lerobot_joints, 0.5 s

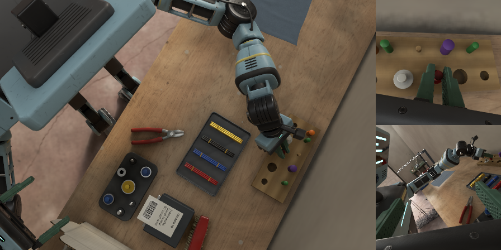R joints 68 40 20 117 -54 88 5, 391 -270 317, 12 99 -7, 91 -14 -39, 110. L joints 103 37 -64 82 -131 72 43, 728 254 65, 65 -1 -76, 2 -100 3, 12. Torso joints 375. Camera 578 -19 1055, -12 13 -99, 71 70 1
{"right_j1.pos": 67.8, "right_j2.pos": 39.6, "right_j3.pos": 19.9, "right_j4.pos": 117.0, "right_j5.pos": -54.3, "right_j6.pos": 88.4, "right_j7.pos": 4.9, "right_grip.pos": 100, "left_j1.pos": 102.8, "left_j2.pos": 36.6, "left_j3.pos": -63.5, "left_j4.pos": 81.9, "left_j5.pos": -131.4, "left_j6.pos": 72.1, "left_j7.pos": 42.7, "left_grip.pos": 11, "t1.pos": 374.5}

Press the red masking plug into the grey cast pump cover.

{"right_j1.pos": 68.0, "right_j2.pos": 39.7, "right_j3.pos": 19.9, "right_j4.pos": 116.9, "right_j5.pos": -54.2, "right_j6.pos": 88.4, "right_j7.pos": 5.0, "right_grip.pos": 100, "left_j1.pos": 104.7, "left_j2.pos": 36.3, "left_j3.pos": -64.4, "left_j4.pos": 98.7, "left_j5.pos": -129.2, "left_j6.pos": 79.9, "left_j7.pos": 48.5, "left_grip.pos": 0, "t1.pos": 374.0}
